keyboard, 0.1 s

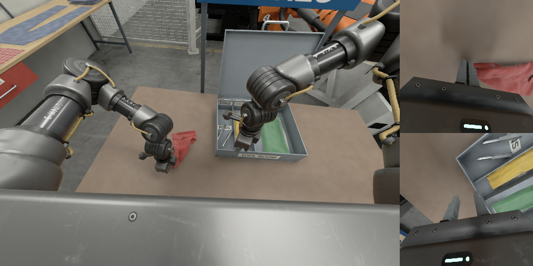R 160 501 251, -1 100 0, 41 0 91, 33. L -146 645 214, 0 100 -1, 19 1 98, 3. Base. Head 2 58. Camera 1493, 0 85 53, 100 0 0

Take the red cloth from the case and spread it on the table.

R> a3 r1 w4 e4 L> a1 f1 z6
